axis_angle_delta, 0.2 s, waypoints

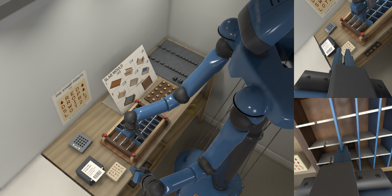R 573 7 71, 1 0 -100, -57 -82 0, 3. L 542 290 251, 49 -66 -57, -82 -14 -55, 10. Base. Camera 484 873 1580, 0 -62 -79, -100 -2 2

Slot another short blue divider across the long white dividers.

right position: 0.0 0.0 -1.1; gripper: 0.0
left position: 0.0 0.0 0.0
base: 0.0 0.0 0.0
